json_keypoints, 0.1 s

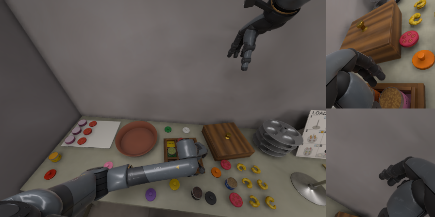R 578 -187 578, 0 0 -100, 100 0 0, 96, tips 17 -13 122, 29 106 123, 6 107 125, -18 107 121. L 446 -134 91, -1 0 -100, -71 71 1, 56, tips 17 -11 124, 27 -83 125, 6 -83 125, -13 -41 66. Base. Camera 133 11 724, 73 10 -67, 14 -99 0
{"right": {"points": [577.6, -187.4, 697.9, 519.6, -187.3, 577.9, 635.6, -187.3, 577.8], "thumb": [16.8, -12.7, 121.9], "index": [29.1, 106.0, 123.5], "middle": [5.6, 107.0, 124.6], "ring": [-18.0, 106.8, 121.1]}, "left": {"points": [447.7, -133.4, 210.7, 419.5, -106.5, 90.9, 473.4, -160.6, 90.4], "thumb": [16.7, -10.6, 123.6], "index": [26.9, -83.4, 124.7], "middle": [5.6, -83.4, 124.6], "ring": [-13.1, -40.5, 66.4]}, "base": [0.0, 0.0, 0.000]}

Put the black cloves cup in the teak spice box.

{"right": {"points": [577.2, -187.3, 698.1, 519.2, -187.3, 578.1, 635.2, -187.3, 578.1]}, "left": {"points": [417.9, -133.0, 221.2, 387.5, -104.1, 101.5, 445.2, -162.0, 100.8], "thumb": [16.7, -8.2, 123.5], "index": [26.7, -85.4, 124.7], "middle": [5.6, -85.5, 124.6], "ring": [-13.3, -40.6, 66.0]}}
